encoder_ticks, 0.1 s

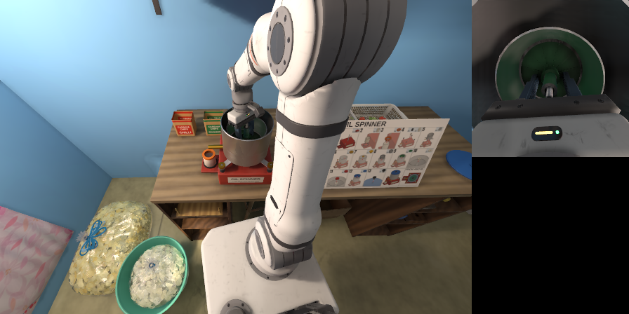R joints 0 10 119 -5 60 -24, 448 -19 201, -14 -7 -99, -45 89 0, 50. Torso joints 505. Base. Camera -4 132 689, 59 -15 -80, -24 -97 0
2052,2163,3397,1991,2727,1772,50,505,0,0,2048

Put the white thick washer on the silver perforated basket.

2052,2144,3380,1993,2762,1769,50,506,0,0,2048
